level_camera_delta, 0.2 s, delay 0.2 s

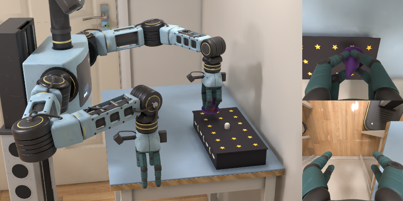R -28 738 1216, 0 100 0, -15 0 99, 95, tips 19 -56 131, 19 55 131, -19 55 131, -19 -55 131. L 197 742 1675, -1 100 1, -16 -1 99, 0, tips 22 2 128, 19 -12 129, -19 1 128, -19 7 129. Base. Camera 861, -1 39 92, 100 3 0

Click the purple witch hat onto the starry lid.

R500500499500500500499t500500500i500501500m500501500r500500500 L546506425499501499500t495486491i504530480m500525480r500472480
